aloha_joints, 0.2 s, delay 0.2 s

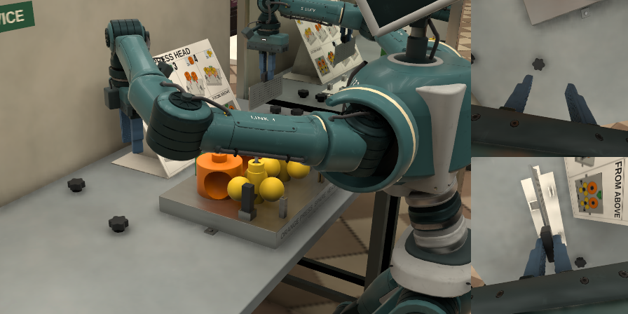R joints 110 50 -100 76 -78 99 -63, 525 -340 190, -1 1 -100, 100 -1 -1, 13. L joints 109 52 -91 89 -79 103 -82, 487 295 209, 1 0 -100, -86 51 -1, 52. Torso joints 364. Base. Camera -236 1103 644, 47 -79 -40, -86 -52 1
[1.894, 0.910, -1.591, 1.561, -1.375, 1.801, -1.432, 0.47, 1.927, 0.872, -1.748, 1.329, -1.361, 1.726, -1.107, 0.12, 0.364, 0.000, 0.000, 0.000]

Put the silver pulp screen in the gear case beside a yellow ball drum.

[1.910, 0.910, -1.613, 1.563, -1.366, 1.792, -1.434, 0.47, 2.012, 1.024, -1.696, 1.715, -1.292, 1.794, -0.853, 0.00, 0.364, 0.000, 0.000, 0.000]
